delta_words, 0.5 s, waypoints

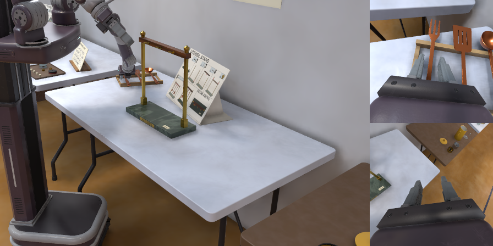R -187 361 1438, 71 64 -29, -2 -40 -92, 48. L -342 833 2429, -22 67 71, 96 1 29, 36. Base. Camera 1622, 1 42 91, 100 -3 0

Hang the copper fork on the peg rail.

R right 0 L right 0 close 36 B500500500
